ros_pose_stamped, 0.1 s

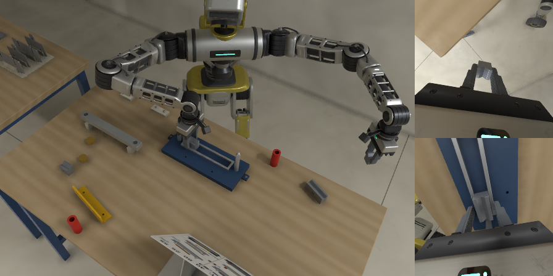R 355 -148 51, -1 -1 -100, 79 -61 0, 44. L 518 483 112, 0 0 -100, -100 -2 0, 30. Base. Camera 1230 -164 1119, -64 6 -77, 7 100 1
right_pose: {position: {x: 0.3550, y: -0.1480, z: 0.0505}, orientation: {x: 0.897, y: 0.442, z: -0.005, w: 0.001}}
right_gripper: {position: 0.0438}
left_pose: {position: {x: 0.5176, y: 0.4825, z: 0.1123}, orientation: {x: -0.713, y: 0.701, z: 0.001, w: 0.001}}
left_gripper: {position: 0.0297}
base: {forward: 0.0000, left: 0.0000, turn_left: 0.000}

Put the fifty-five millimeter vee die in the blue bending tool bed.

right_pose: {position: {x: 0.3550, y: -0.1480, z: 0.0545}, orientation: {x: 0.897, y: 0.442, z: -0.006, w: 0.001}}
left_pose: {position: {x: 0.5164, y: 0.4746, z: 0.1143}, orientation: {x: -0.710, y: 0.704, z: 0.001, w: 0.001}}
left_gripper: {position: 0.0196}
base: {forward: 0.0001, left: -0.0001, turn_left: 0.000}
